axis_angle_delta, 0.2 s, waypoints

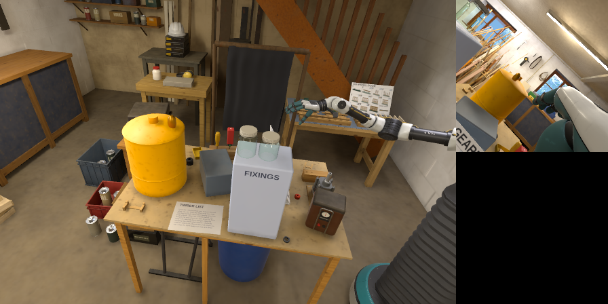R 525 -778 418, 59 -30 -75, 75 -16 65, 96, tips 15 -12 123, 21 106 124, 4 106 125, -12 107 122, -28 101 104. Base. Camera 1412 178 1038, -37 -73 -57, -90 42 5

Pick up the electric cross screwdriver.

position: 0.0 0.0 0.0; thumb: 0.0 0.0 0.1; index: 0.0 0.0 0.0; middle: 0.0 0.0 0.0; ring: 0.0 -0.1 0.0; little: -0.1 0.3 -0.2
base: -2.6 -3.9 2.5
